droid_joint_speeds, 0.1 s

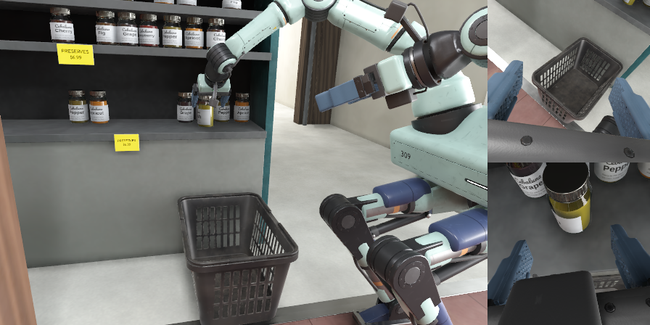R joints 24 36 7 74 95 -57 -64, 437 -565 569, 4 -76 -64, -100 -5 0, 88. L joints -9 2 -10 145 106 40 16, 300 39 660, 49 -76 -44, -83 -56 5, 94. Torso joints 18. Camera 611 575 724, -25 -92 -30, -97 25 4

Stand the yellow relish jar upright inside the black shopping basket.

[0.11, 0.07, -0.04, -0.19, -0.02, 0.07, -0.15, 0.07, 0.00, 0.00, 0.00, 0.00, 0.00, 0.00, 0.00, 0.00, 0.000]
